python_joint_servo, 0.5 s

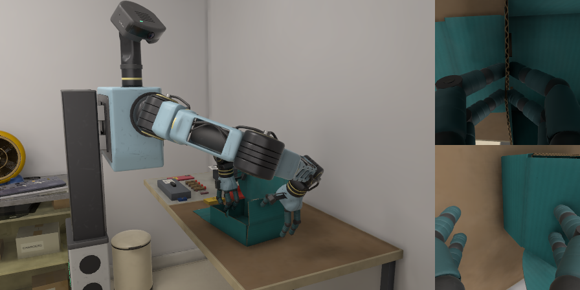R joints 65 57 -87 92 111 -60 -76, 463 -180 109, -7 56 -82, -11 82 57, 104, tips 18 -60 131, 19 60 131, -19 60 131, -19 -61 131. L joints 78 35 -109 102 -111 65 -11, 432 117 48, 8 0 -100, 8 -100 1, 0, tips 18 6 129, 19 -7 124, -19 -8 127, -19 6 127. Torso joints 768. Base. Camera -161 -1110 541, 40 90 -17, 91 -41 -1
right.servo_j([1.143, 1.001, -1.513, 1.600, 1.937, -1.045, -1.324])
right.gripper.move(0.104)
right.move_thumb(0.018, -0.060, 0.131)
right.move_index(0.019, 0.060, 0.131)
right.move_middle(-0.019, 0.060, 0.131)
right.move_ring(-0.019, -0.061, 0.131)
left.servo_j([1.356, 0.616, -1.909, 1.783, -1.945, 1.142, -0.196])
left.gripper.move(0.000)
left.move_thumb(0.018, 0.006, 0.129)
left.move_index(0.019, -0.007, 0.124)
left.move_middle(-0.019, -0.008, 0.127)
left.move_ring(-0.019, 0.006, 0.127)
torso.move(0.768)
base.move(0.000, 0.000, 0.000)

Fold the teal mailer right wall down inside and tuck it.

right.servo_j([1.139, 0.995, -1.510, 1.596, 1.943, -1.043, -1.327])
right.gripper.move(0.105)
right.move_index(0.019, 0.061, 0.131)
right.move_middle(-0.019, 0.061, 0.131)
left.servo_j([1.352, 0.613, -1.909, 1.773, -1.937, 1.140, -0.204])
left.move_thumb(0.018, -0.005, 0.123)
left.move_index(0.019, 0.008, 0.116)
left.move_middle(-0.019, 0.008, 0.118)
left.move_ring(-0.019, -0.007, 0.120)
